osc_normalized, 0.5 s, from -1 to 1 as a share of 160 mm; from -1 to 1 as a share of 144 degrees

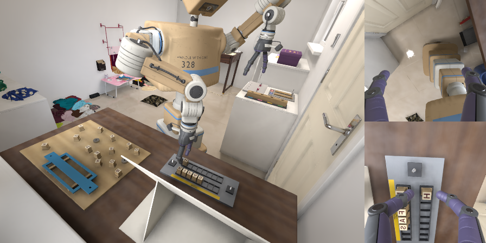R 406 -251 794, -1 0 -100, -50 87 0, 39, tips 0 -28 146, 0 28 147. L 308 202 1089, 0 0 -100, 0 -100 0, 126, tips 0 75 146, 0 -74 147. Base. Camera 802 -574 1292, -68 50 -54, 54 84 10

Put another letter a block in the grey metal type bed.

[-0.505, -0.516, 0.039, -0.002, -0.001, -0.025, 0.38, 0.000, 0.000, 0.000, 0.000, 0.000, 0.000, -0.002, -0.004, 0.001, 0.000, 0.000, 0.000, -1.00, 0.000, 0.000, 0.000, 0.000, 0.000, 0.000, 0.000, 0.000, 0.000]
